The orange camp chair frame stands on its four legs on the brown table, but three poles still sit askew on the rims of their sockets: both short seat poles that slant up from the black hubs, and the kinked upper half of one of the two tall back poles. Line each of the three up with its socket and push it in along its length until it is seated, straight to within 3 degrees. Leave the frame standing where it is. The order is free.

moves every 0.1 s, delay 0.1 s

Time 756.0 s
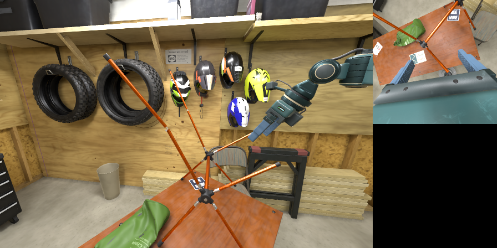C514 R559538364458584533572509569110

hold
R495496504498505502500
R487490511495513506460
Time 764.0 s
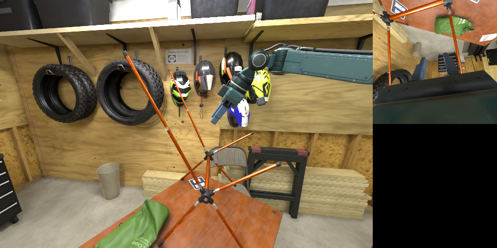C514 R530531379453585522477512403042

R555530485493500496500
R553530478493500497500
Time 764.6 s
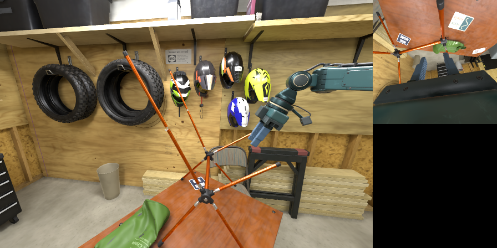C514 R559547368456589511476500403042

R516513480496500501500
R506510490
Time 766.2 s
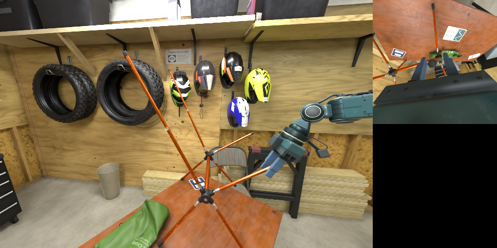C514 R566570358455589505476493403019

R500501500
hold
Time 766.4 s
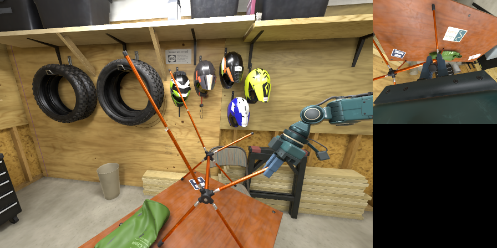C514 R566570358455589505477493403013

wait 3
R499503500
R498505500
R498506500
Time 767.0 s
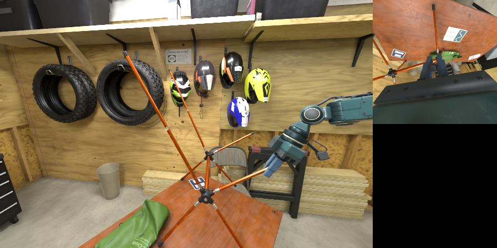C514 R566570358455589505477493403013

R497507499
R497507496501502501500
R496508492502504501500
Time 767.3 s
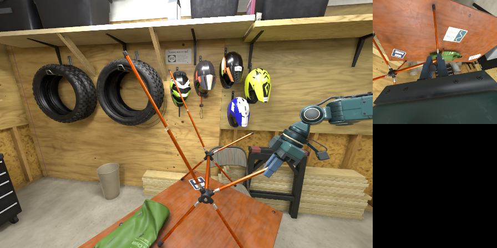C514 R566570358455589505476493403013

R495508489504505500500
R494509487504506500500
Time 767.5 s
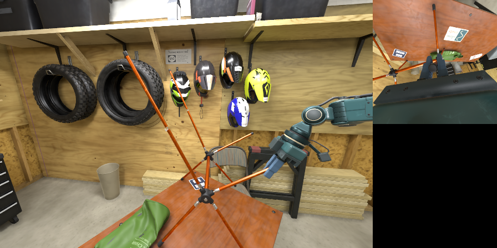C514 R566570357455589508474495404013

R494509485505507501500
R493509485505508501500
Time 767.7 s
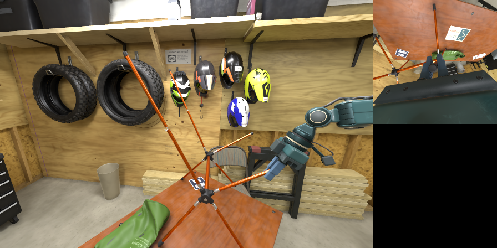C514 R565571354456589512470499405013

R493509485505508500500
R493510487504507500500
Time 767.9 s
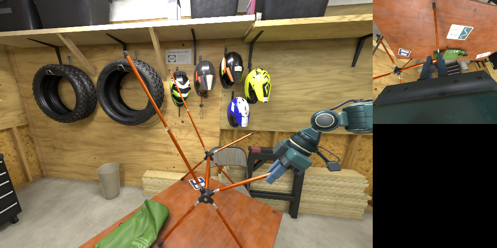C514 R564571351457588518465502406013

R493509488503506500500
R494509491503505501500
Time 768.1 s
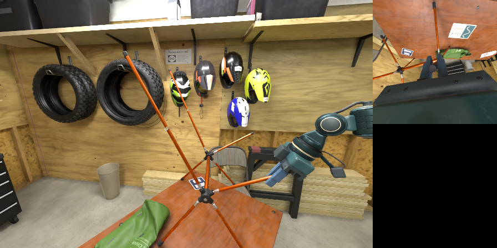C514 R563572348459588524459506409013

R496508495
hold
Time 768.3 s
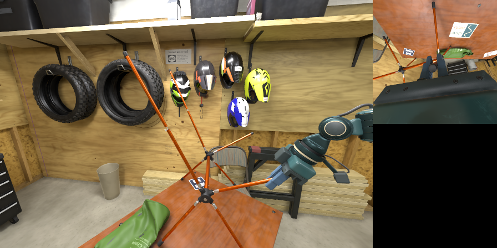C514 R563572346459587527457508410013

hold
R500504500499500500529
R500501499
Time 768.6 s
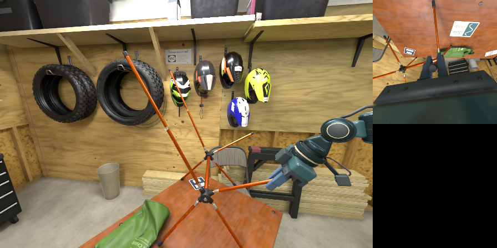C514 R562572346459587528456508410013

R500500499
hold
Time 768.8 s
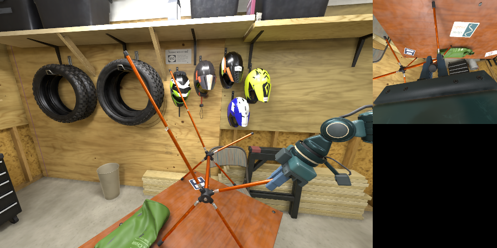C514 R563572346460587528456508410013

hold
hold
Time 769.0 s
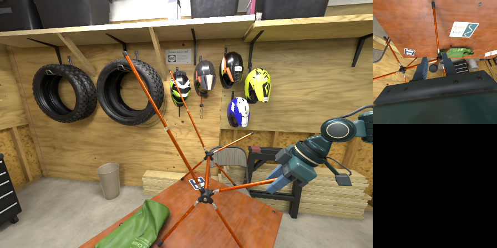C514 R563572346459587527456508410042

hold
hold
R495488502
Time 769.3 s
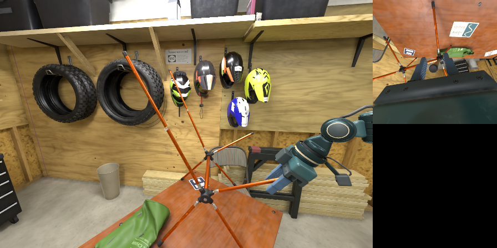C514 R563572346459587527456508410042

R489477505
R483471514502499501500
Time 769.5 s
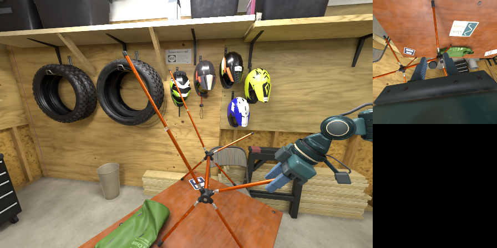C514 R561569346459587527456508410042

R481474524505497501500
R479483536509496501500
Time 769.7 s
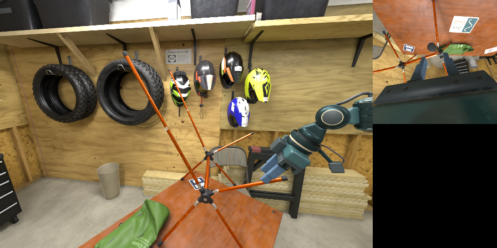C514 R557562351458586529458510410042

R480494546512495501500
R482504556516494499500
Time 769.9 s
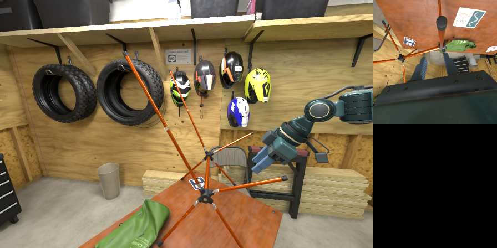C514 R553560357457584533460515410042

R485510563519494497500
R488513567521493494500
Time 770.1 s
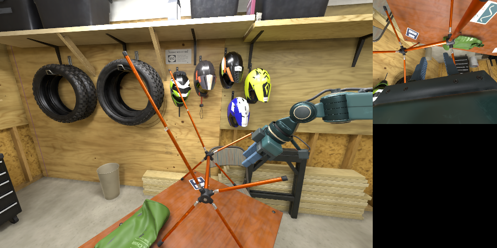C514 R550562369456580540464525410042

R492515567522493492500
R496518568524493488500
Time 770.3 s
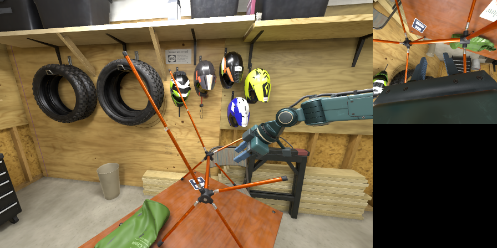C514 R547564382457576549470539413042

R499519566525493485500
R502521564526493482500
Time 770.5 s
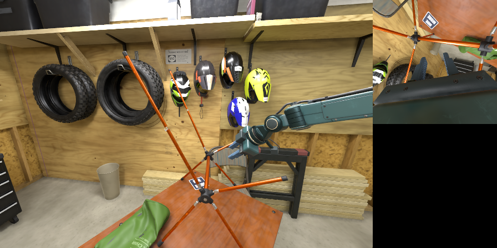C514 R546569399462569562481559422042

R504523563527492478500
R506523559528492475500
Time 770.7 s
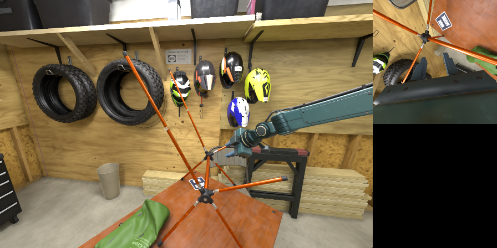C514 R547572408466564569490571430042

R507523554527491472500
R506522546525491471500
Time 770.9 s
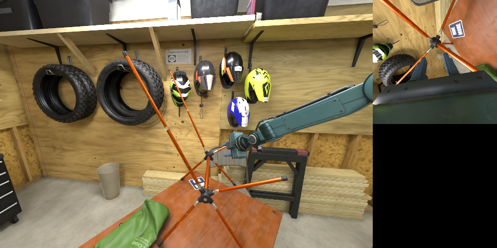C514 R548578422473553581512585448042

R505521540524491470500
R503517530520492474500
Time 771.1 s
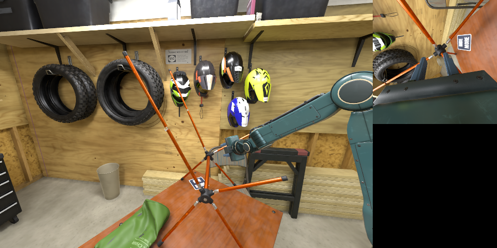C514 R549582431478544587533587464042

R502513521515494480500
R500509514509497489500
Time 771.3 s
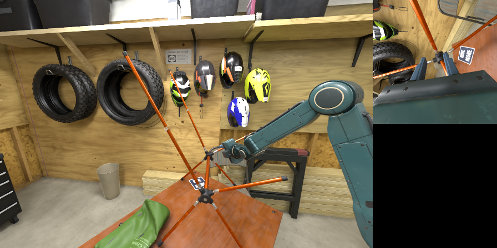C514 R549585435479539590545585473042

R499506511
R499502507501500499500
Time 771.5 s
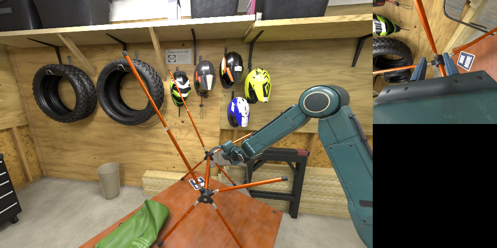C514 R549586437480535592551584479042

hold
hold
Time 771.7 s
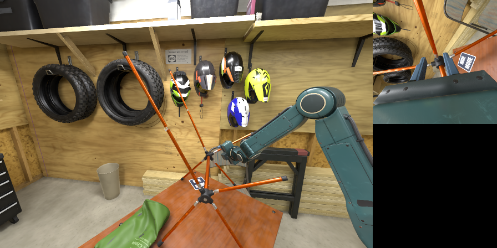C514 R549586439480535592551583479042

hold
R499503507
R498505514
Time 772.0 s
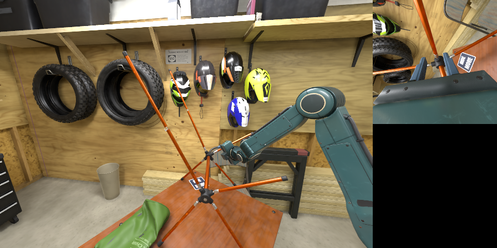C514 R549586439480535592551583479042

R497508520
R497507521
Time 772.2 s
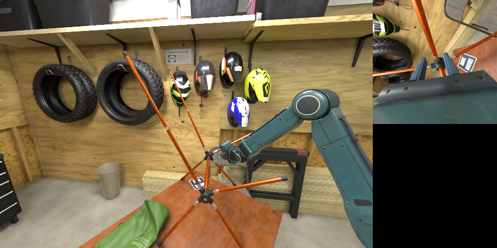C514 R548588442480535592551583479042

R497508523
R497507522500500500460
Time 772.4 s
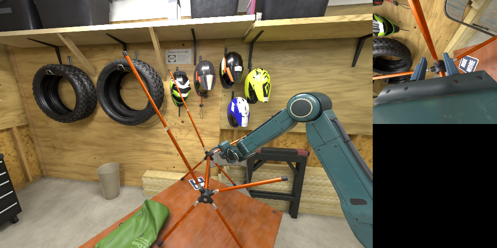C514 R547589447480535592551584479042

R496507519499500500460
R497505515499500500460
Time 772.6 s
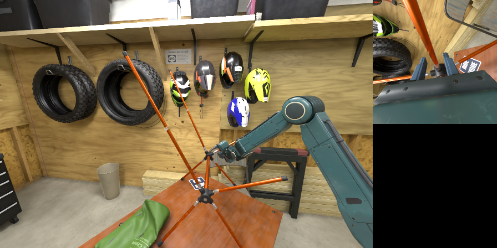C514 R546591451480535592551583479042

R499503509500500500460
hold
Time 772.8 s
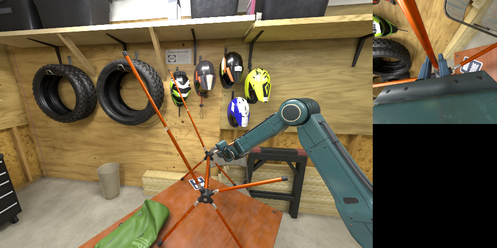C514 R546592454480536591551583478011

hold
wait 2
R499503500499500495500
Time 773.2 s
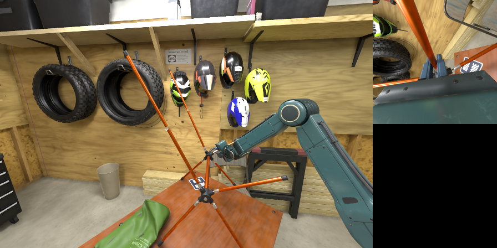C514 R546592454480536591551583478011

R498507499498500490500
R498510499497500487500
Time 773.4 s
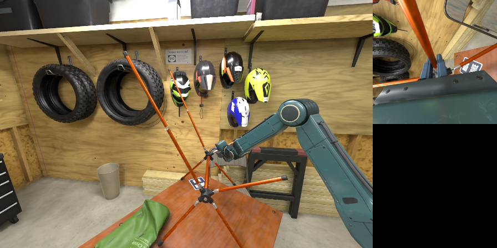C514 R546592454481536591553582478011

R499511498497500488500
hold
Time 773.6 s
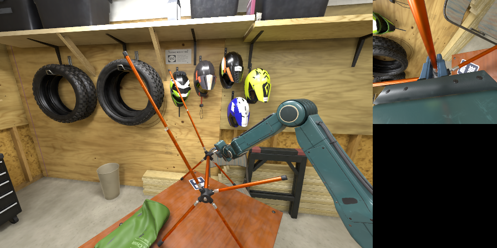C514 R546592455485538591559577478013

hold
R498511498496498496500
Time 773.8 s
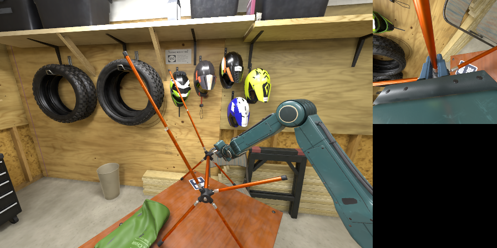C514 R546592455485538591560577478013

R497511499495496496500
R497511500494495496500
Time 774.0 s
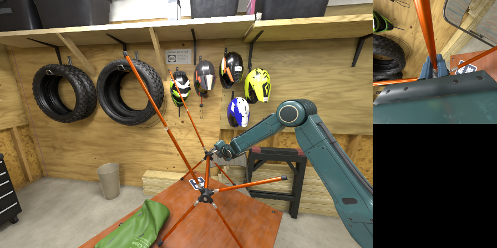C514 R546592455483539590561576478013

R497512500494494496500
R497512500494493497500
